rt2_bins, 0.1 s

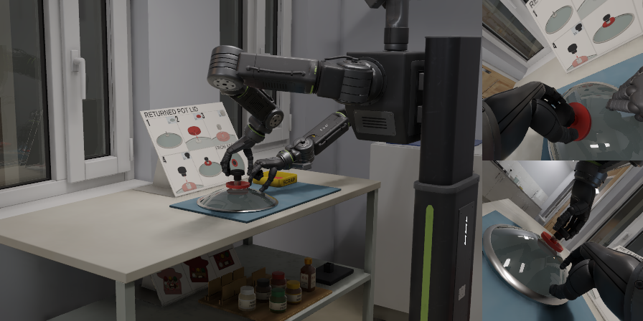R 477 48 44, 25 47 -85, 40 75 53, 20, tips 12 17 105, 13 62 105, 5 36 62, -8 34 55, -18 32 50. L 475 137 103, -3 -3 -100, -91 -41 4, 48, tips 13 -9 105, 18 -70 106, 3 -70 105, -11 -70 102, -23 -72 92. Base. Camera -732 1701 494, 60 -78 -18, -79 -61 0

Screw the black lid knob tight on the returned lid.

0 128 128 128 128 128 128 181 128 128 128 128 128 128 128 128 128 128 128 128 128 128 128 129 129 128 129 127 173 103 128 128 128 128 128 128 128 128 128 128 128 128 128 128 128 128 128 128
